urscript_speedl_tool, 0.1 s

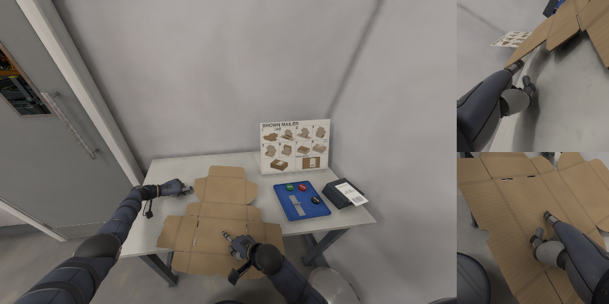R 38 690 192, -5 99 -14, -48 9 87, 0, tips 31 83 87, 26 147 92, 6 40 64, -10 38 58, -21 38 55. L -232 689 494, 35 82 45, -87 46 -15, 0, tips 31 -83 87, 27 -145 96, 6 -40 64, -9 -38 59, -21 -38 54. Base. Camera 1461, 0 64 77, 100 0 0

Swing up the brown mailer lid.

speedl(in_tool([0.002, 0.000, -0.009, 0.00, 0.00, 0.00]), a=5) # right
rq_move(255) # right
set_thumb([0.000, 0.000, 0.000]) # right
set_index([0.006, -0.001, -0.012]) # right
set_middle([0.000, 0.000, 0.000]) # right
set_ring([0.000, 0.000, 0.000]) # right
set_little([0.000, 0.000, 0.000]) # right
speedl(in_tool([0.000, 0.000, 0.000, 0.00, 0.00, 0.00]), a=5) # left
rq_move(255) # left
set_thumb([0.000, 0.000, 0.000]) # left
set_index([-0.010, -0.028, -0.027]) # left
set_middle([0.000, 0.000, 0.000]) # left
set_ring([0.000, 0.000, 0.000]) # left
set_little([0.000, 0.000, 0.000]) # left
set_base([0.000, 0.000, 0.00])
